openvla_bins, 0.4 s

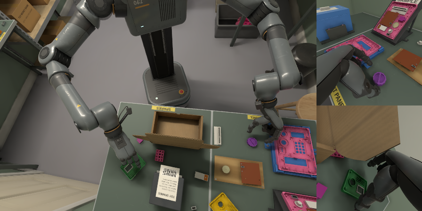R -118 213 629, -1 65 76, 57 63 -53, 64, tips 17 -9 123, 28 100 126, 6 43 75, -13 40 67. L 420 121 626, -22 73 65, -85 -47 24, 36, tips 17 -11 124, 27 -82 125, 6 -44 75, -13 -40 67. Base. Camera 1523, -13 -36 -92

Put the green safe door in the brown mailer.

132 148 148 112 72 124 168 128 128 128 128 128 128 128 128 128 128 128 128 127 132 132 128 128 128 94 128 128 128 128 128 128 128 128 128 128 128 128 128 128 128
